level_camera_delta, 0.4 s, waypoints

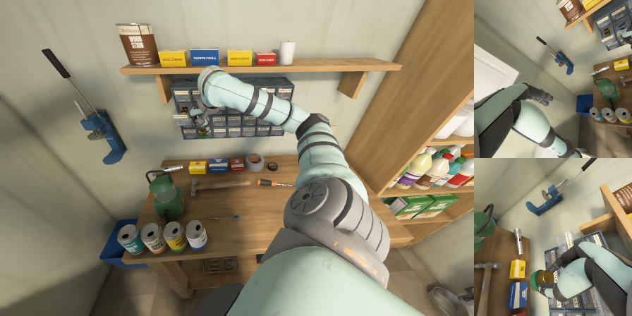R -116 290 490, 9 98 20, -79 -6 61, 10, tips 13 23 104, 13 55 105, 5 37 53. L -213 43 108, 0 100 0, 76 0 -65, 81, tips 13 10 103, 18 -89 104, 3 -89 105. Camera 670, 0 65 76, 100 0 0

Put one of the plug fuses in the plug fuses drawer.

R426434570504505501490t500508498i501491498m500500501 L500500500500500500500
